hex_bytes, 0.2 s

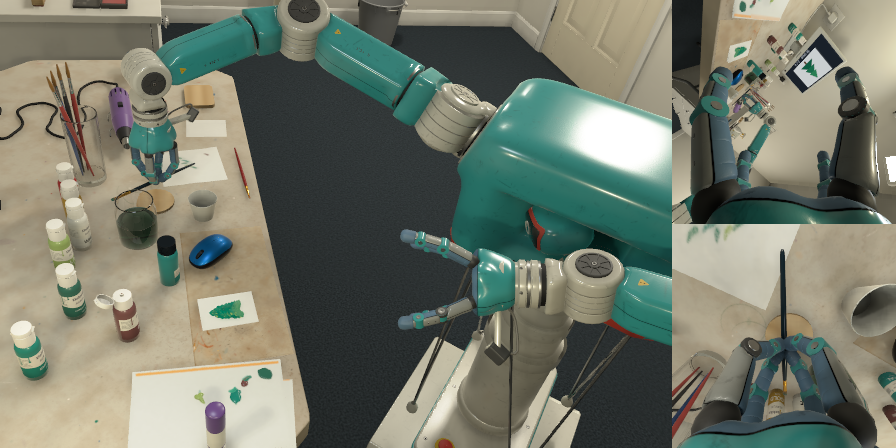R -265 714 927, 0 100 1, 0 1 -100, 2, tips 0 -7 122, 9 0 122, 0 9 123, -8 0 123. L 162 548 539, -95 26 19, -20 0 -98, 126, tips 0 73 123, 73 0 123, 0 -73 123, -73 0 123. Camera 770, 7 65 76, 99 -11 0

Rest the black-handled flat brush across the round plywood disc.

7F87F9809800800800FFF800800800800800800800800800800800800800800800800800800000800800800800800800800800800800800800
